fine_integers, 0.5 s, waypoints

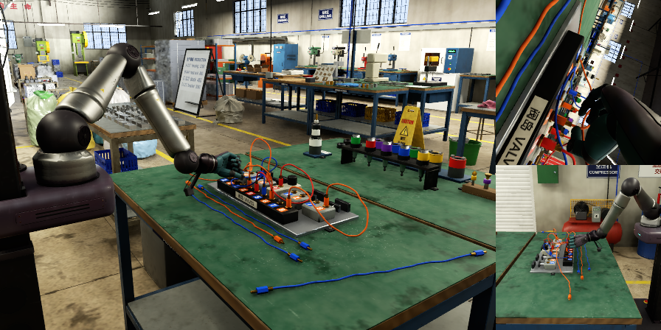R 630 101 97, 83 -45 -34, 47 88 0, 9, tips 17 30 107, 18 64 108, 7 44 74, -10 40 66, -21 39 59. Base. Camera -91 -1014 510, 53 80 -27, 84 -55 0
62972,10061,9651,4697,18719,-3320,920,1744,2970,10691,1757,6423,10770,659,4358,7393,-1001,4028,6618,-2136,3930,5907,0,0,0

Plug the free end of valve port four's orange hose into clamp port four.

59185,17140,12882,6786,20374,-3713,894,1742,2923,10651,1748,6398,10767,658,4370,7363,-1003,4028,6616,-2155,3955,5851,1,-8,-2
